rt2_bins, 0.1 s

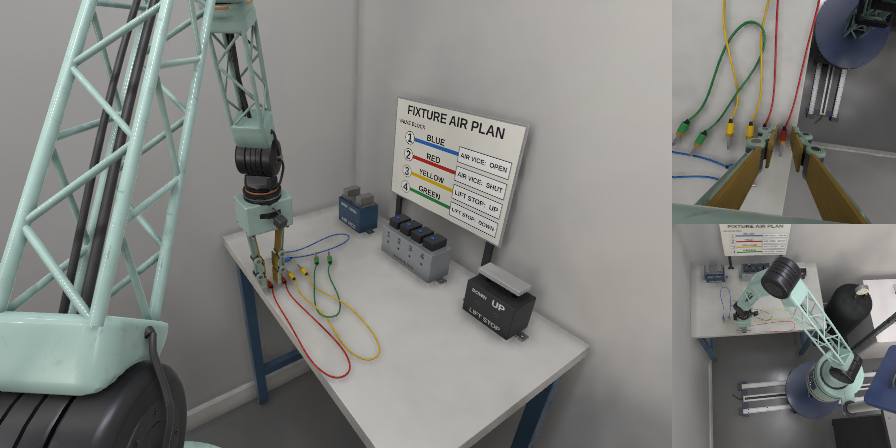R 555 -377 879, 3 0 -100, 0 100 0, 27. Camera -235 -86 1485, 74 -47 -48, -54 -84 0

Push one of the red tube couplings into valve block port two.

0 128 128 125 127 129 127 216
